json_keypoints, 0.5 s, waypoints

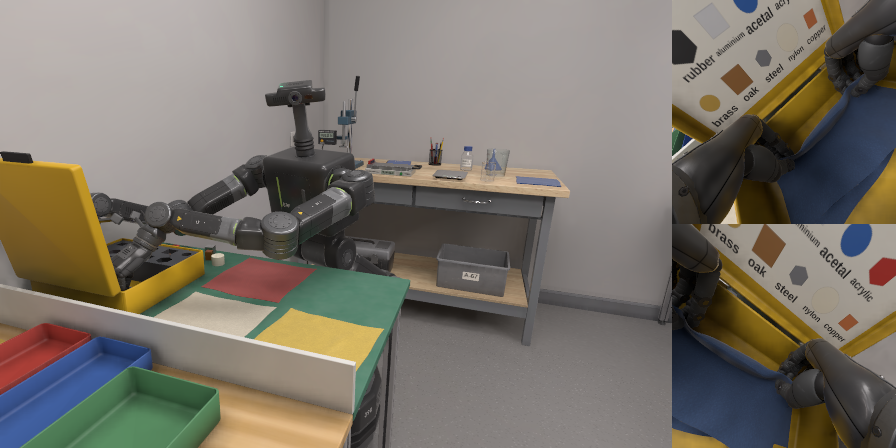R 737 -215 821, 7 3 -100, 93 36 8, 0, tips 16 43 122, 21 59 125, 5 58 123, -13 56 122, -27 57 109. L 680 -62 819, 7 -13 -99, -100 -5 -7, 0, tips 15 -38 125, 21 -53 126, 4 -52 126, -13 -47 121, -27 -49 109. Base. Camera 1083 974 1307, -74 -61 -29, -64 77 2
{"right": {"points": [728.3, -218.7, 940.5, 727.4, -218.9, 820.1, 746.0, -211.8, 821.6], "thumb": [16.2, 43.4, 122.1], "index": [21.1, 58.5, 125.4], "middle": [4.7, 57.6, 123.5], "ring": [-13.0, 55.7, 122.1], "little": [-27.3, 57.0, 109.4]}, "left": {"points": [671.6, -45.6, 937.9, 670.5, -62.1, 818.6, 690.4, -61.0, 819.9], "thumb": [15.1, -37.7, 125.3], "index": [20.8, -52.6, 126.3], "middle": [3.9, -52.3, 125.9], "ring": [-12.5, -46.7, 121.2], "little": [-27.2, -49.3, 108.8]}, "base": [0.0, 0.0, 0.000]}

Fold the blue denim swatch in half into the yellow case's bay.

{"right": {"points": [735.3, -215.8, 932.5, 734.2, -216.2, 812.1, 752.8, -209.0, 813.6], "thumb": [17.3, 56.6, 116.7], "index": [19.9, 45.9, 121.5], "middle": [4.2, 57.0, 123.6], "ring": [-13.0, 53.8, 121.3], "little": [-27.3, 56.0, 109.4]}, "left": {"points": [677.2, -43.2, 931.3, 676.2, -59.9, 812.0, 696.1, -58.8, 813.4], "thumb": [17.2, -59.6, 117.4], "index": [19.8, -39.3, 121.3], "middle": [3.9, -45.9, 123.3], "ring": [-12.5, -47.3, 121.6], "little": [-27.1, -49.2, 108.8]}, "base": [-0.5, -0.1, -0.001]}
